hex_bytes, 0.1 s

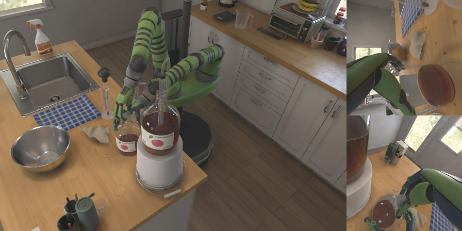R -177 884 917, 1 100 0, -63 1 -77, 37, tips 12 15 147, 23 67 144, 6 68 144. L -173 1004 930, -9 64 -76, 99 -1 -13, 118, tips 16 30 139, 23 -113 143, 6 -114 143. Camera 1125, 3 69 72, 100 -5 0

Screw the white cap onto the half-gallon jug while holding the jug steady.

8047F38017FC8078DFCFC8008008008008008008008008008008048018008008000A5800800800800800800800800800
